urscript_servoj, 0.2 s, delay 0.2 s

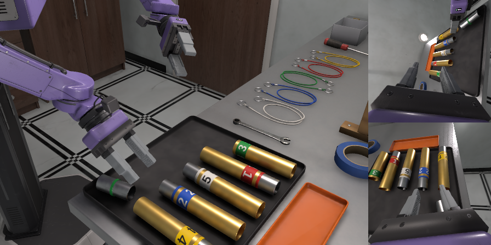R joints 61 107 69 129 -20 62 101, 343 -535 79, 55 -51 -66, -67 -74 0, 50. L joints 82 -8 70 64 17 -14 2, 487 -309 206, 8 -95 -30, -29 26 -92, 56. Torso joints 817. Camera 322 -1074 553, 17 81 -56, 98 -21 0
servoj([1.0571, 1.8753, 1.2030, 2.2540, -0.3558, 1.0865, 1.7585]) # right
rq_move(121) # right
servoj([1.4345, -0.1342, 1.2216, 1.1158, 0.3052, -0.2457, 0.0374]) # left
rq_move(104) # left
set_torso([0.817])

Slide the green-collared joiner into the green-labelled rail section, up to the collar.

servoj([1.0016, 2.0430, 0.9955, 2.4110, -0.7509, 1.0906, 1.9292]) # right
rq_move(129) # right
servoj([1.4352, -0.1358, 1.2202, 1.1131, 0.3058, -0.2461, 0.0390]) # left
